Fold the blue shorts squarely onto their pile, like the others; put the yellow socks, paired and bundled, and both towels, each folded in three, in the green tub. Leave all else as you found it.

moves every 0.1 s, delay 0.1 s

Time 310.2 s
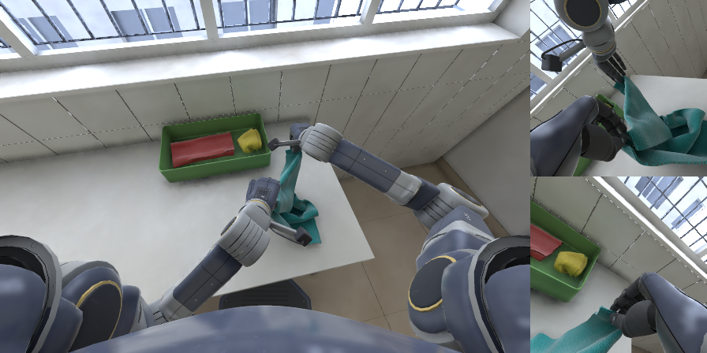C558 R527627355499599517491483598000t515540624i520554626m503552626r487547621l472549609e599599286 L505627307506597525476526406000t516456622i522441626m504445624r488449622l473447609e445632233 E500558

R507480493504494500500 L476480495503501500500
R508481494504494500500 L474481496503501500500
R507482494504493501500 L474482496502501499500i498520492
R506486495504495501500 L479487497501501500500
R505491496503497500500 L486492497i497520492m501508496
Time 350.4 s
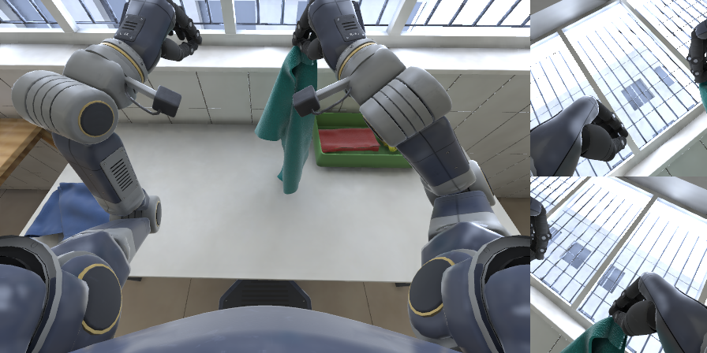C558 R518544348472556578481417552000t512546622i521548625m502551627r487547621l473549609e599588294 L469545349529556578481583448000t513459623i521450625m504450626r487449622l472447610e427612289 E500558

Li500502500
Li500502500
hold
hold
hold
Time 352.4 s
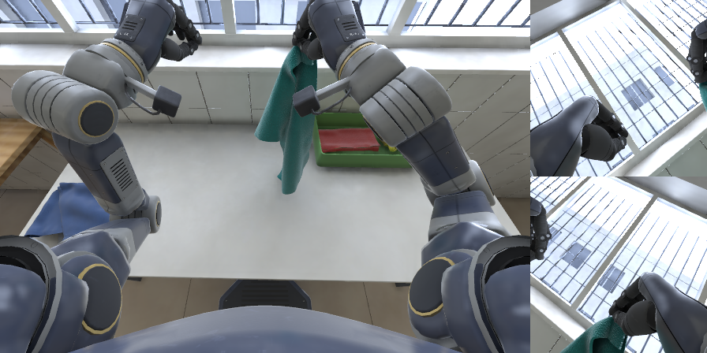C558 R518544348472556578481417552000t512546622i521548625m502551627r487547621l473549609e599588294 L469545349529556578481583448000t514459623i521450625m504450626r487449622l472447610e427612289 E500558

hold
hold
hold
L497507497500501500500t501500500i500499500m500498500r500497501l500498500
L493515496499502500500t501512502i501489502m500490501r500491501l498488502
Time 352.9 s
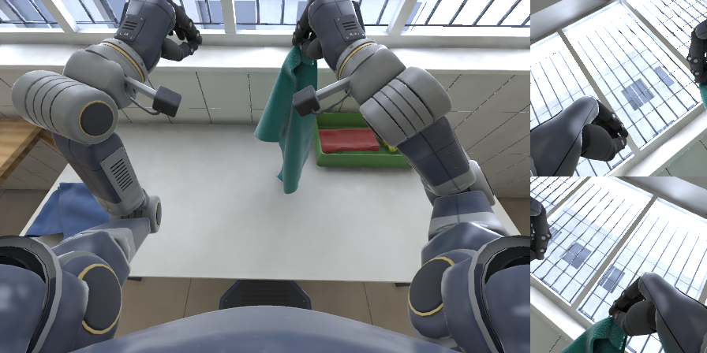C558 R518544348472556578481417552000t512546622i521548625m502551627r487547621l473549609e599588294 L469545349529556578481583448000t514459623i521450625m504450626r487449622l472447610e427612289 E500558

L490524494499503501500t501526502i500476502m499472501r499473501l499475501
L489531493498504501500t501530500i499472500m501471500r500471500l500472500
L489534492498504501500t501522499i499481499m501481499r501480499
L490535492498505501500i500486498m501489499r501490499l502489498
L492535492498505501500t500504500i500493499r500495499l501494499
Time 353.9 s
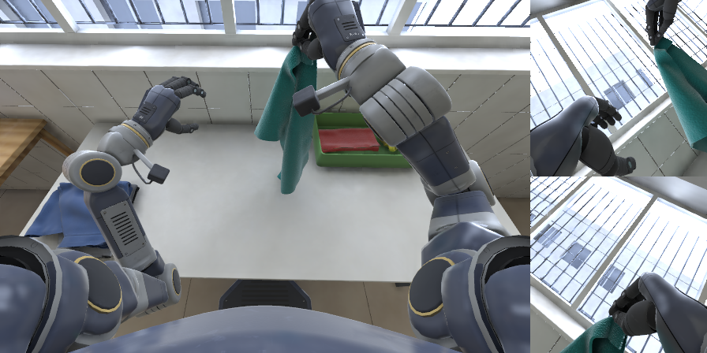C558 R518544349472556578481417552000t512546622i521548625m502551627r487547621l473549609e599588294 L462580342538562568470578446062t515492625i521415625m504415626r487414622l472411609e439632252 E500558

L501535492496506503500
L502535491496506502500
L503535491496506502500l499498499
L504533491497506503500
L504527492497505502500
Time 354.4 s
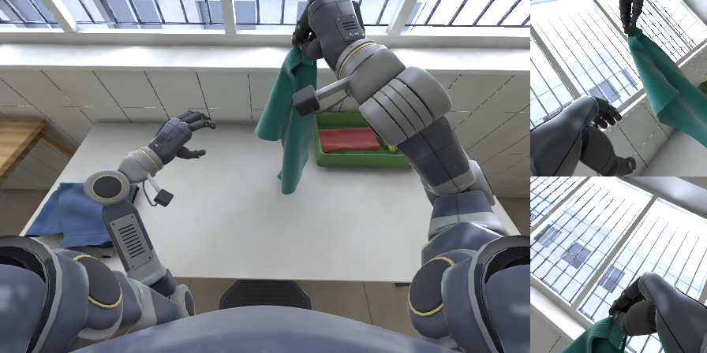C558 R518544349472556578481417552000t512546622i521548625m502551627r487547621l473549609e599588295 L463600337543568559460573445062t515492625i521415625m504415626r487414622l473414610e449633240 E500558

L503518494498503501500l500498499
L502509497499502501500l500496499
hold
Ll499496499
Ll499498499
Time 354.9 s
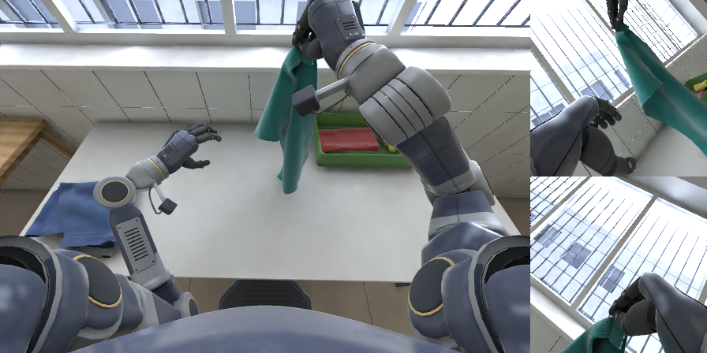C558 R518544349472556578481417552000t512546622i521548625m502551627r487547621l473549609e599588295 L464607335544571556456571445062t515492625i521415625m504415626r487414622l473411609e453633236 E500558

hold
hold
hold
Ll500498499
hold
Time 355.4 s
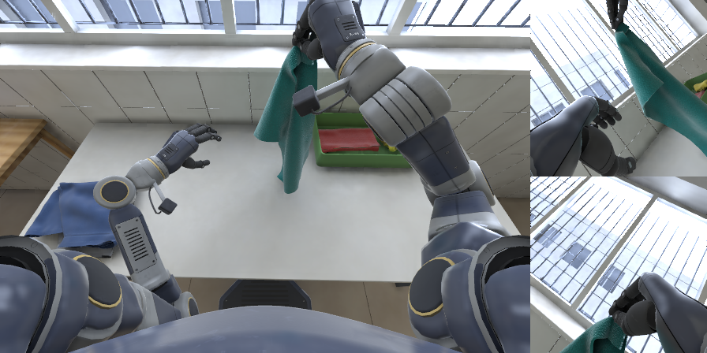C558 R518544349472556578481417552000t512546622i521548625m502551627r487547621l473549609e599588295 L464607335544571556456571445062t515492625i521415625m504415626r487414622l473414610e453633237 E500558

hold
hold
Ll499496499
hold
Ll499497499
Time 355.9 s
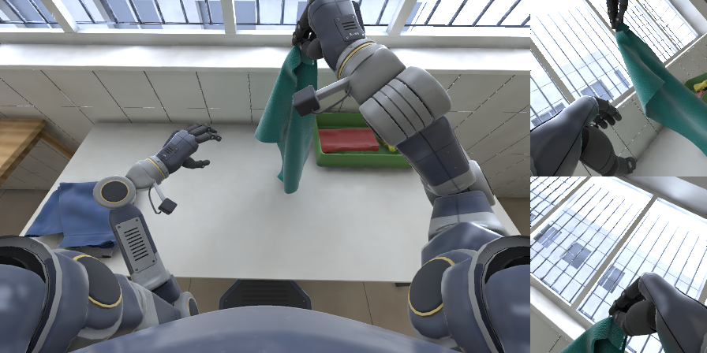C558 R518544349472556578481417552000t512546622i521548625m502551627r487547621l473549609e599588295 L464607335544571556456571445062t515492625i521415625m504415626r487414622l473413610e453633237 E500558

Ll499498499
hold
hold
Ll500498499
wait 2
Ll499496499
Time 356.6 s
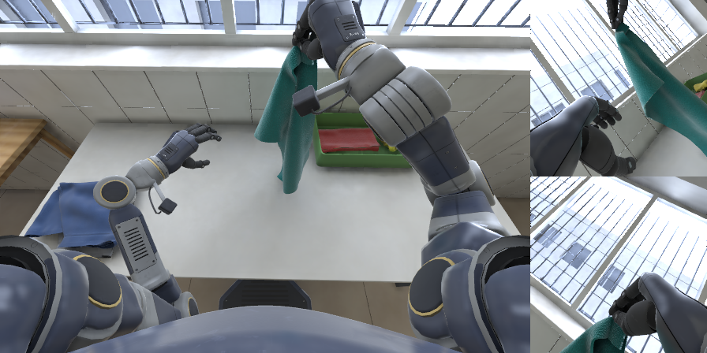C558 R518544349472556578481417552000t512546622i521548625m502551627r487547621l473549609e599588295 L464607335544571556456571445062t515492625i521415625m504415626r487414622l473415610e453633237 E500558

Ll499496499e504500502
Ll499496499
Lt500499500i500502500m500502500r500502500
L503499498502499499500t500497500m500501500l500503500e515499501
L508498496504498497500t500500499i500501500r500501500l500503500
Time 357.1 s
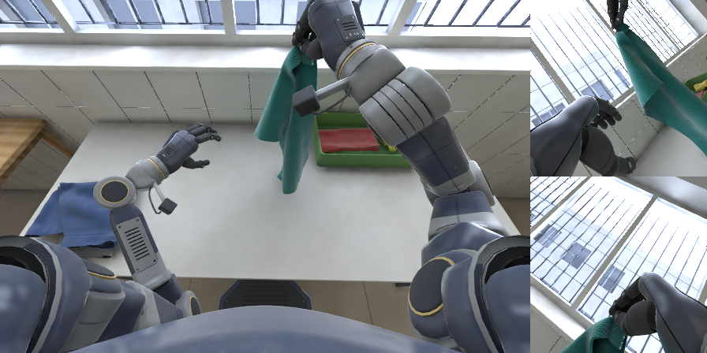C558 R518544349472556578481417552000t512546622i521548625m502551627r487547621l473549609e599588294 L465607335544570556456571445061t515492625i521416625m504416626r487415622l472411609e454633237 E500558

L513496494507497495500t500496500i500502500m500502500r500501500l500502500
L519497493510496493500t501488499i500507500m500504499
L521497493512495492500t500499500i500501500m500501499
L522497493512495492500i500498500m500499500
L521498494511496492500e544472485
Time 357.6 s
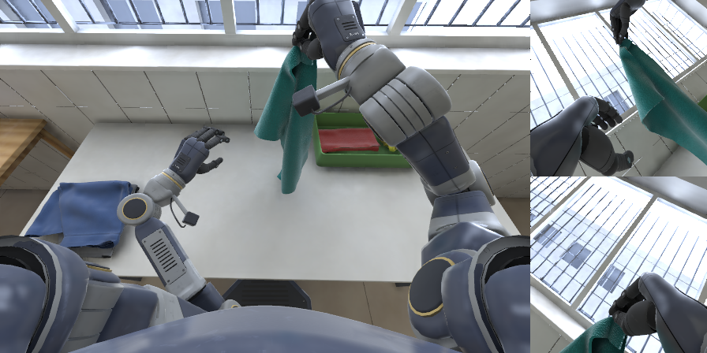C558 R518544349472556578481417552000t512546622i521548625m502551627r487547621l473549609e598588295 L474605333547554570469584456051t515485624i521420625m504418625r487416622l473414610e481625232 E500558

L520498495511496492500
L520498495512495493500
L521499495512493494500
L521499496512493495500
L521499497512493495500
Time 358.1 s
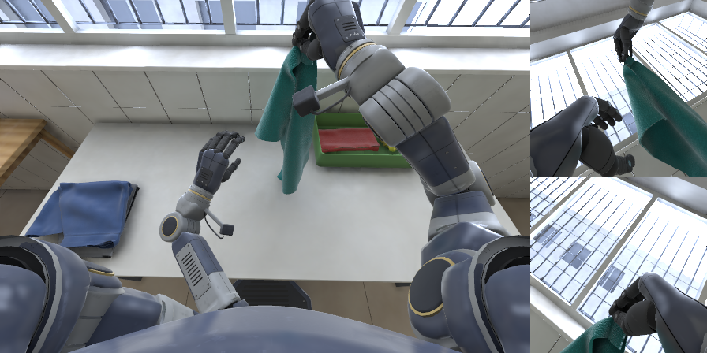C558 R518545349472556578481417552000t512546622i521548625m502551627r487547621l473549609e598588295 L486603331544530584486595473057t515489624i521417625m504417625r487417622l473414610e500610223 E500558

L521499497512492495500e522474500
L521499497512492495500e521475505
L521500499512493495500e511485502
L522501500512493495500e505493501
L522502502512493496500
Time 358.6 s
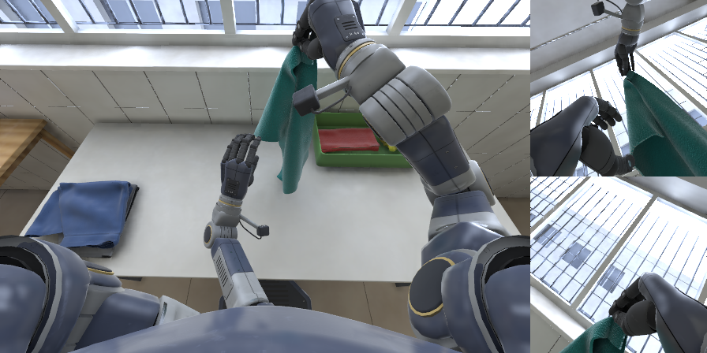C558 R518544349472556578481417552000t512546622i521548625m502551627r487547621l473549609e598588295 L497602331533506594497600495057t515489624i521417625m504417625r487417622l473414610e510597222 E500558

L522501505512493496500
L519501506510494497500
L514501506508495498500
L507500503
hold
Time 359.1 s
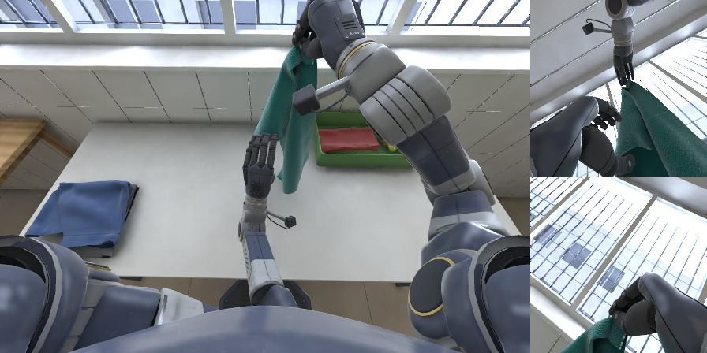C558 R518544349472556578481417552000t512546622i521548625m502551627r487547621l473549609e598588295 L507602334521487597503599513057t515489624i521417625m504417625r487417622l473414610e512596228 E500558

hold
L499499498500500500500
hold
hold
hold
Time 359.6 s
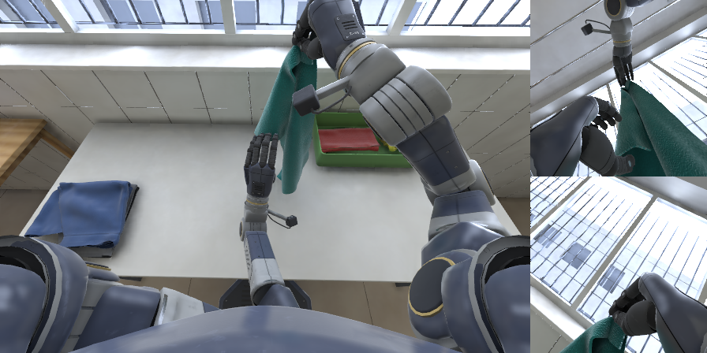C558 R518544349472556578481417552000t512546622i521548625m502551627r487547621l473549609e598588295 L507602334521486597503599513057t515489624i521417625m504417625r487417622l473414610e512596228 E500558

L499500499
hold
hold
hold
hold
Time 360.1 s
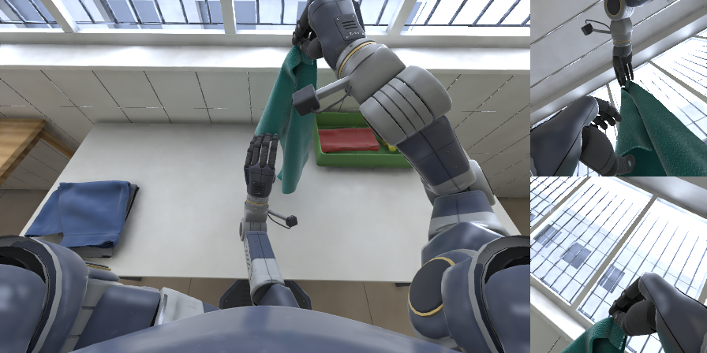C558 R518544349472556578481417552000t512546622i521548625m502551627r487547621l473549609e598588295 L507602334521487597503599513057t515489624i521417625m504417625r487417622l473414610e512596228 E500558

hold
hold
hold
hold
hold
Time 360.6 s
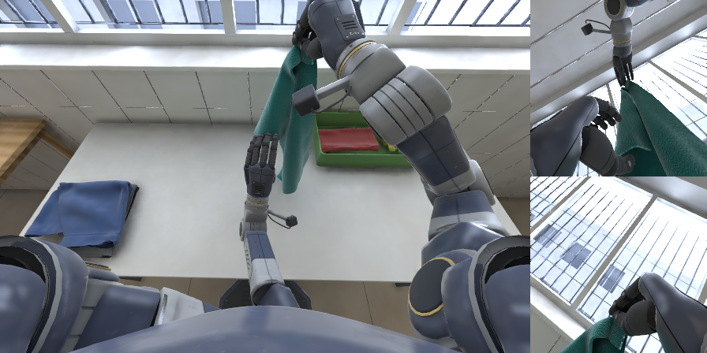C558 R518544349472556578481417552000t512546622i521548625m502551627r487547621l473549609e598588295 L507602334521487597503599513057t515489624i521417625m504417625r487417622l473414610e512596228 E500558

hold
hold
hold
hold
hold
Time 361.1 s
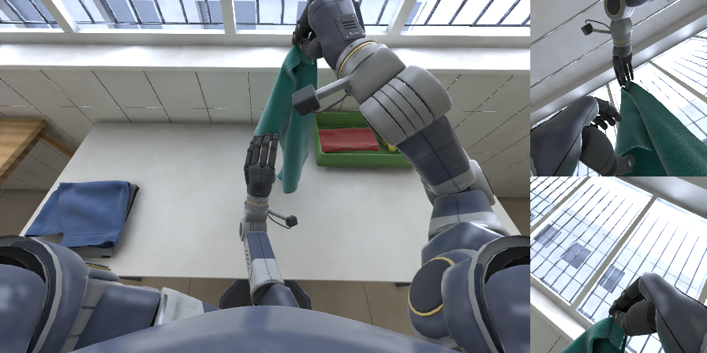C558 R518544349472556578481417552000t512546622i521548625m502551627r487547621l473549609e598588295 L507602334521487597503599513057t515489624i521417625m504417625r487417622l473414610e512596228 E500558

hold
hold
hold
hold
hold
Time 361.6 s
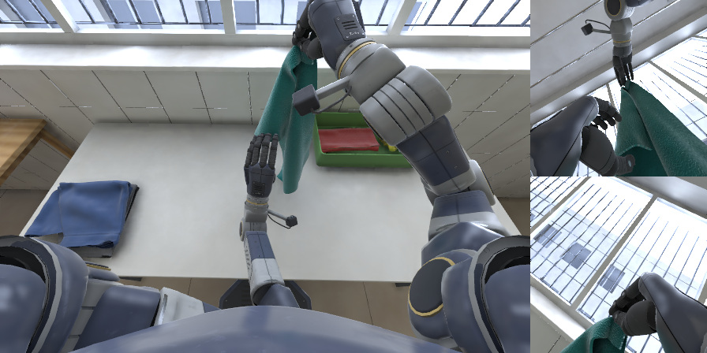C558 R518544349472556578481417552000t512546622i521548625m502551627r487547621l473549609e598588295 L507602334521487597503599513057t515489624i521417625m504417625r487417622l473414610e512596228 E500558

hold
hold
L499500501503500499500
L500500503505500499500
L500500506507500499500
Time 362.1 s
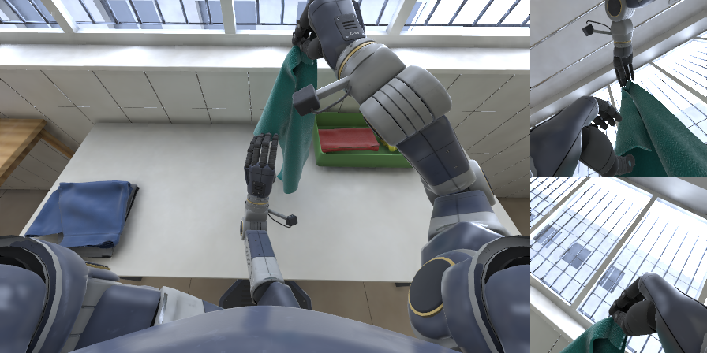C558 R518544349472556578481417552000t512546622i521548625m502551627r487547621l473549609e598588295 L507602335521484596504599516057t515489624i521417625m504417625r487417622l473414610e512596229 E500558

L500500507508500498500
L500501508509500498500
L501501507510500498500
L500500506510500498500
L500499506509500498500
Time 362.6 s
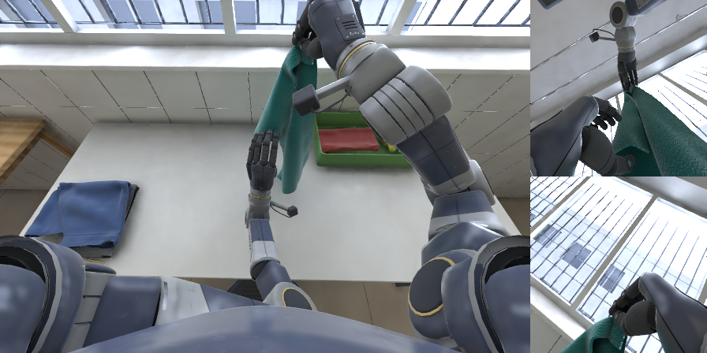C558 R518544349472556578481417552000t512546622i521548625m502551627r487547621l473549609e598588295 L508602339520467592507594532057t515489624i521417625m504417625r487417622l473414610e509602239 E500558

L500498506509500498500e489513517
L500498505509500498500e486515514
L500498503507501498500e489510513
L500498501505500499500
L499499500503500500500
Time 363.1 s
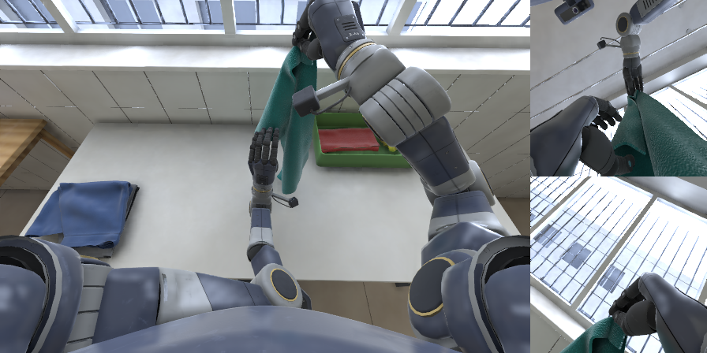C558 R518545349472556578481417552000t512546622i521548625m502551627r487547621l473549609e598588294 L509601342519453586510588546057t515489624i521417625m504417625r487417622l473414610e504609247 E500558

L499499499
hold
hold
hold
hold
L499499499t500495500i500505500m500505500r500505500l500504500
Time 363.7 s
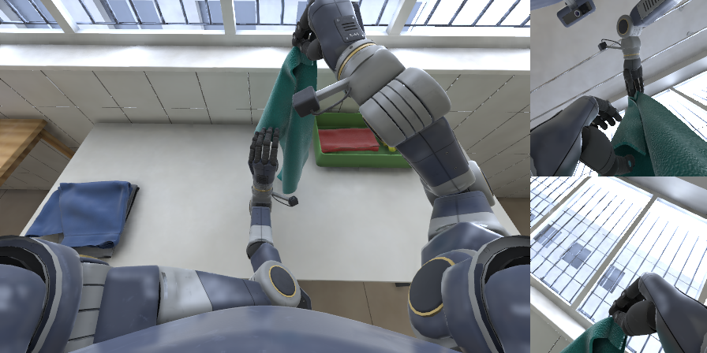C558 R518545349472556578481417552000t512546622i521548625m502551627r487547621l473549609e598588294 L509601342519452585510587547057t515489624i521417625m504417625r487417622l473414610e503609249 E500558

L499498499
L499497499t500495500i500505500m500505500r500505500l500503500
L499496499t500496500i500505500m500505500r500505500l500503500
L499497499t500496500i500505500m500505500r500505500l500503500
L499497499t500496500i500505500m500505500r500505500l500503500
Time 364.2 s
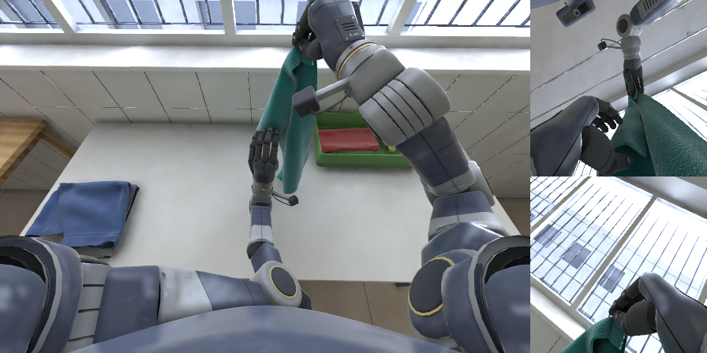C558 R518545349472556578481417552000t512546622i521548625m502551627r487547621l473549609e598588294 L509600342519452585510587547043t515483624i521424625m504424625r487424622l473420610e504609249 E500558

L499497500t500496500i500505500m500505500r500505500l500503500
L499497500t500497500i500505500m500505500r500505500l500503500
L499497499t500496500i500505500m500505500r500505500l500503500
L499497499t500496500i500505500m500505500r500505500l500504500
L499497499t500496500i500505500m500505500r500505500
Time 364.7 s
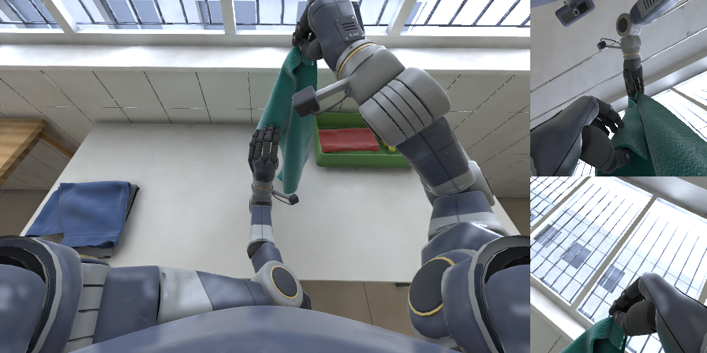C558 R518545349472556578481417552000t512546622i521548625m502551627r487547621l473549609e598588294 L509598342519452585510587547030t515477624i521432625m504432625r487432622l472424610e504608248 E500558

L499497499t500496500i500505500m500505500r500505500l500504500
Lt500496500i500505500m500505500r500505500l500504500
Lt500496500i500505500m500505500r500505500l500504500
Lt500496500i500505500m500505500r500505500l500505500
Lt500496500i500505500m500505500r500505500l500505500
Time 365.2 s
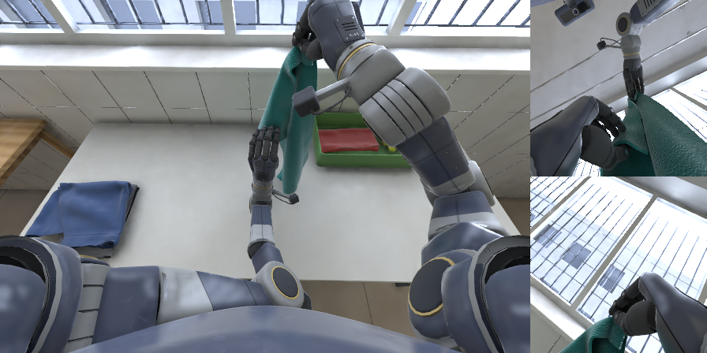C558 R518545349472556578481417552000t512546622i521548625m502551627r487547621l473549609e598588294 L509598342519452585510587547016t515472624i521440626m504440626r487440622l472431610e505608248 E500558

Lt500496500i500506500m500506500r500505500l500506500
Lt500496500i500506500m500506500r500505500l500506500
Lt499495500i500506500m500506500r500505500l500506500
Lt499495500i500506499m500506500r500506500l500506500
Lt500495500i500506498m500506499r500506500l500506500
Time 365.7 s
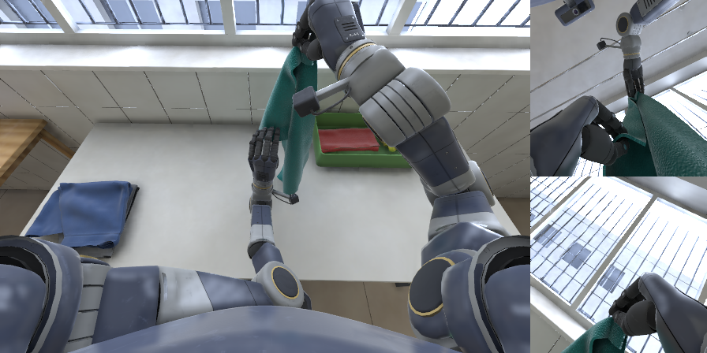C558 R518545349472556578481417552000t512546622i521548625m502551627r487547621l473549609e598588294 L509598342519452585510587547002t515466625i521448626m504449626r487448622l472440610e505608248 E500558

Lt500493500l500506500
Lt500492498l501508499
Lt502479492i499512495m501507496
Lt503467485i498519492m501511494
Lt504464483i497520491m501512494
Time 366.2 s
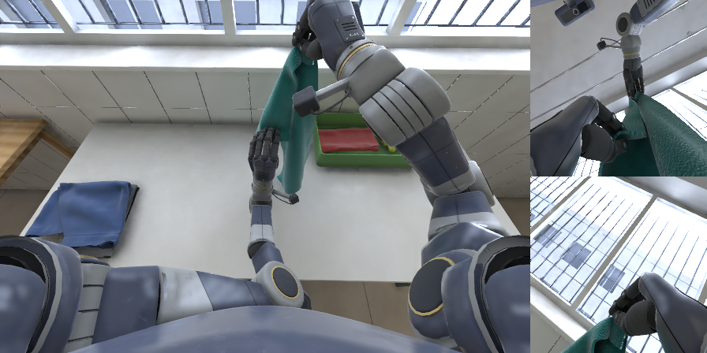C558 R518545349472556578481417552000t512546622i521548625m502551627r487547621l473549609e598588294 L509598342519452585510587547000t516465625i522450625m505451626r487453622l473450609e505608248 E500558

hold
hold
hold
hold
hold
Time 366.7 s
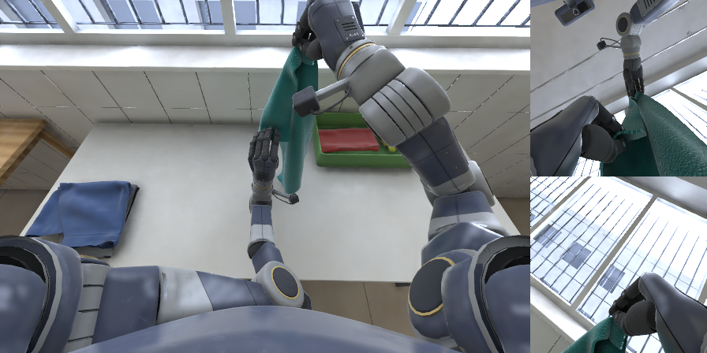C558 R518545349472556578481417552000t512546622i521548625m502551627r487547621l473549609e598588294 L509598342519452585510587547000t514465625i521452625m502452626r487453622l473451609e505608248 E500558

hold
hold
hold
hold
hold
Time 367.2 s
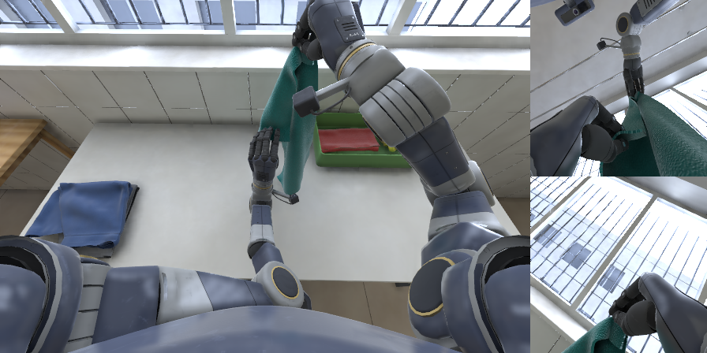C558 R518545349472556578481417552000t512546622i521548625m502551627r487547621l473549609e598588294 L509598342519452585510587547000t514465625i521452625m502452626r487453622l473451609e505608248 E500558

hold
hold
hold
hold
hold
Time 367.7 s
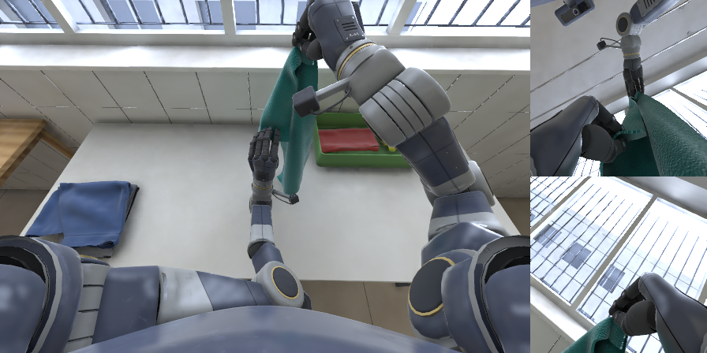C558 R518545349472556578481417552000t512546622i521548625m502551627r487547621l473549609e598588294 L509598342519452585510587547000t514465625i521452625m502452626r487453622l473451609e505608248 E500558

hold
hold
hold
hold
hold
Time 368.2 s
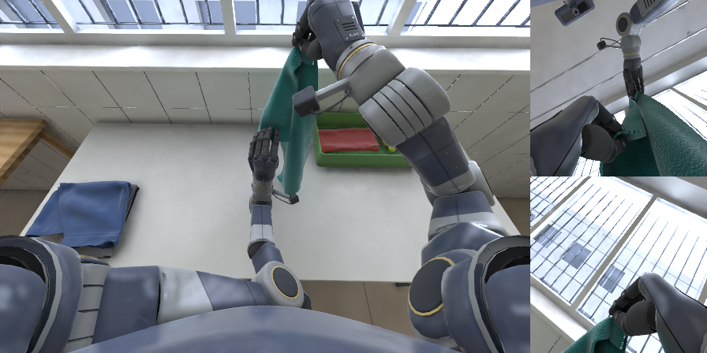C558 R518545349472556578481417552000t512546622i521548625m502551627r487547621l473549609e598588294 L509598342519452585510587547000t514465625i521452625m502452626r487453622l473451609e505608248 E500558

hold
hold
hold
hold
hold
